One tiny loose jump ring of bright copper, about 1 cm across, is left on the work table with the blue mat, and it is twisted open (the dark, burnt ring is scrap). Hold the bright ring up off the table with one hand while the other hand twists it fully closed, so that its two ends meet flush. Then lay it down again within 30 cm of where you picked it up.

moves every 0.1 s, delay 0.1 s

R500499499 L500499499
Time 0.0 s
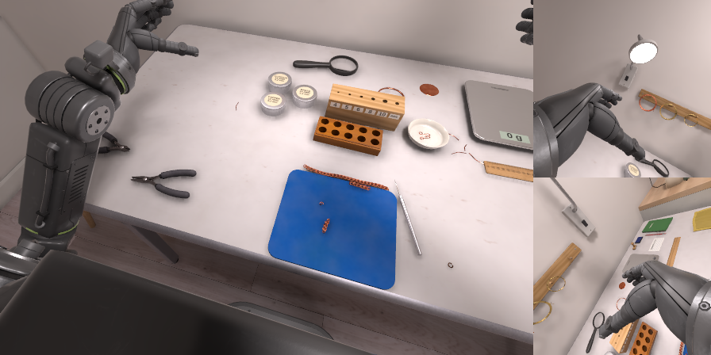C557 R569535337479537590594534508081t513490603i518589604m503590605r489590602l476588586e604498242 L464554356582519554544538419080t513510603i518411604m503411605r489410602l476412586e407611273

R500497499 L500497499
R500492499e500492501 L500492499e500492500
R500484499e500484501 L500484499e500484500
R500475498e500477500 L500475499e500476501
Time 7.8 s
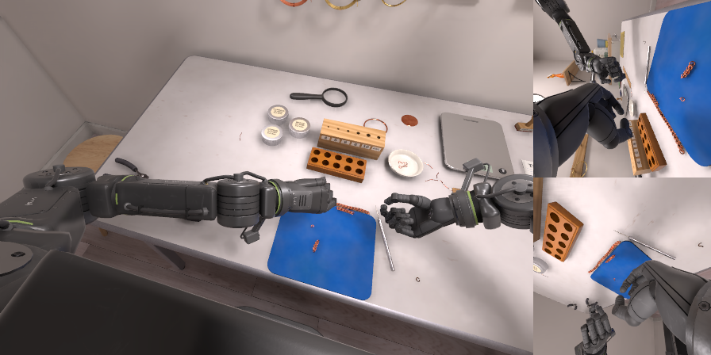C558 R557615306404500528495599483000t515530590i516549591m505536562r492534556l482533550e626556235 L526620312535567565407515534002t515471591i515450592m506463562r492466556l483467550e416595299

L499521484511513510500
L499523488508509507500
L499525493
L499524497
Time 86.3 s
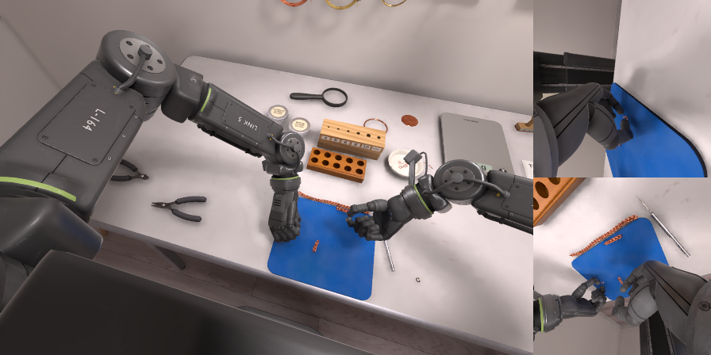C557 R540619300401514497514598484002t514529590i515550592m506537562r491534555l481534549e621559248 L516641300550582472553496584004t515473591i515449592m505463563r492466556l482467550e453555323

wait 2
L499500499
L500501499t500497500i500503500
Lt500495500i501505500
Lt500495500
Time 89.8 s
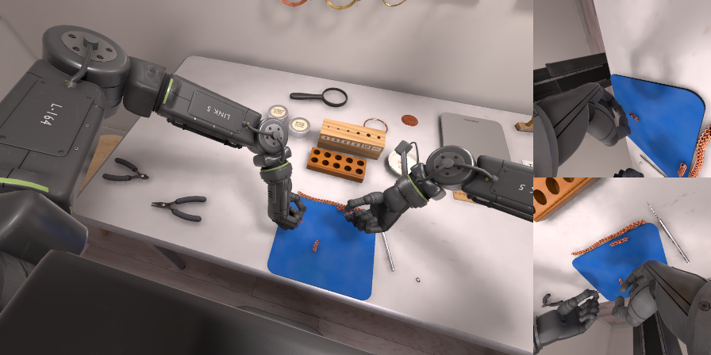C558 R538621304402517487519597484002t514529590i515550592m506537562r491534555l481534549e617561257 L519631305579556477550461578000t515466591i516457592m506463558r492465551l482466546e435556323

R488501507500495498500 L504492504507504478500
R487501506500495498500 L504492505507503477500
R487501506500495498500 L503493504507503477500
R487501505500495498500 L503494504507503477500
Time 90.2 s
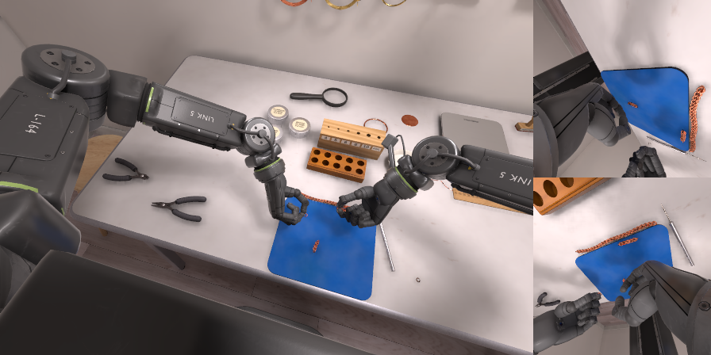C558 R534622306404519480522596485002t514529590i515550592m506537562r491534555l481534549e613561263 L521627307591535477540443571000t515466591i516457592m506463558r492465551l482466546e427562320

R486502505500495499500 L503495503507503478500
R486502504499495499500 L503496503507503477500
R487502504499495498500 L502497502507503477500
R488501503499495498500 L502498502507503477500
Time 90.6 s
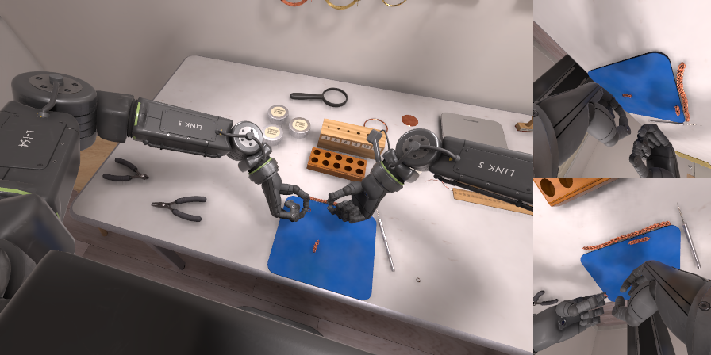C558 R530622308406520474524596485002t514529590i515550592m506537562r491534555l481534549e609562268 L523625309596511475525428565000t515466591i516457592m506463558r492465551l482466546e422570316

R488501502500495498500 L501498502507503478500
R490501501500495499500 L502499501507503478500
R492501500500495499500 L501500500506503479500
R495500499500496499500 L500501500504502485500e500516493
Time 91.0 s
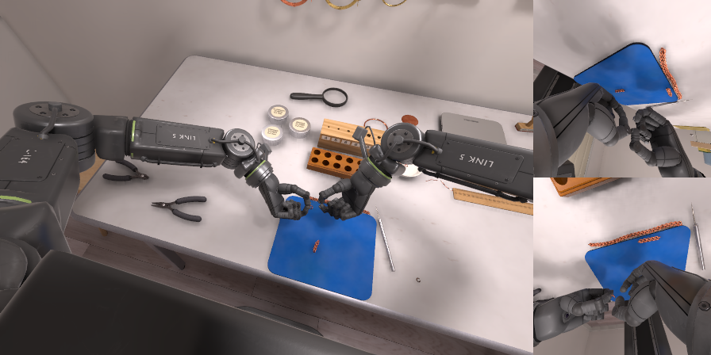C558 R526623309408522468527595486002t514529590i515550592m506537562r491534555l481534549e605562272 L523624309595488471507419558000t515466591i516457592m506463558r492465551l482466546e419578312

Re496496505 L500500500503501492500
hold
R500500499
hold
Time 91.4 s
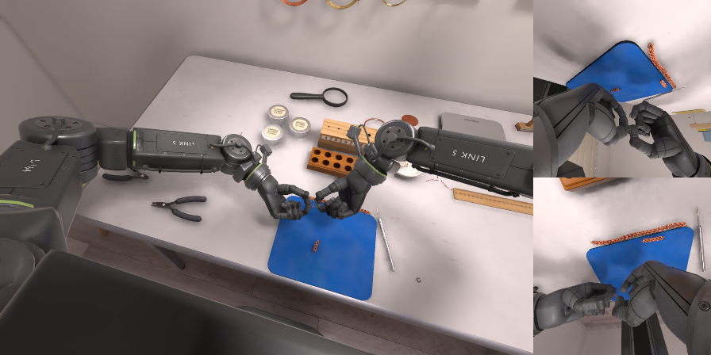C558 R525623309409523466529595487002t514529590i515550592m506537562r491534555l481534549e604561273 L523624309593479469500416555000t515466591i516457592m506463558r492465551l482466546e419580311

hold
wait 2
L501500498
hold
hold
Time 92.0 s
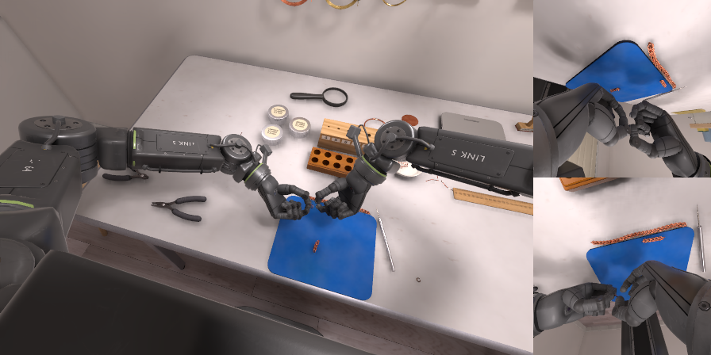C558 R525623309409523466528595487002t514529590i515550592m506537562r491534555l481534549e604561273 L524624309593479469500416555000t515466591i516457592m506463558r492465551l482466546e419580311

hold
R498500498
R495501497
R494502497
R495501497
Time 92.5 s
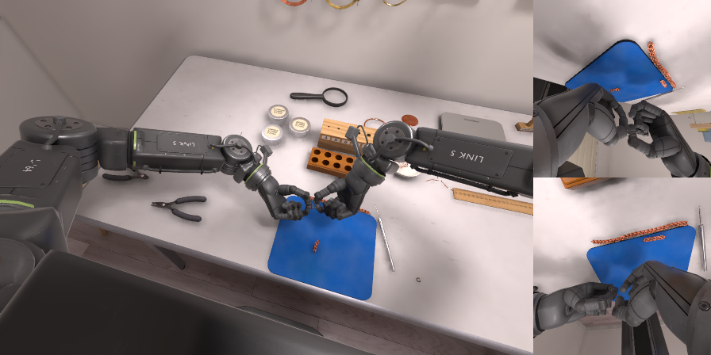C558 R524624308409523466528595487002t514529590i515550592m506537562r491534555l481534549e604561273 L524624309593479469500416555000t515466591i516457592m506463558r492465551l482466546e419580311

hold
R498500498
hold
hold
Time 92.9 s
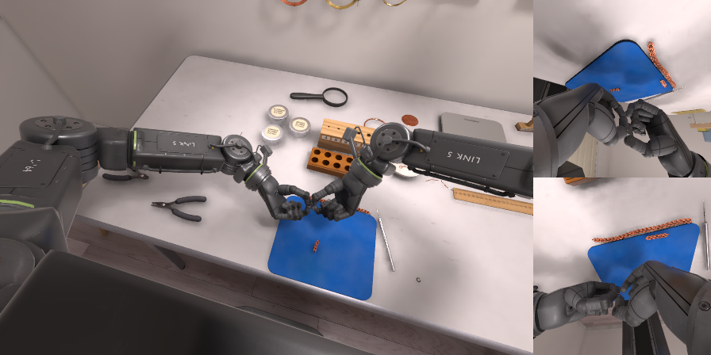C558 R523624308409523466528595487002t514529590i515550592m506537562r491534555l481534549e603561273 L524624309593479469500416555000t514466591i516457592m506463558r492465551l482466546e419580311

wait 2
R500500498t500502500i500497500l501499501
Rt500504500i500495500
Ri501495500
R500499499t501504500i501495499
Rt501503500i501495499
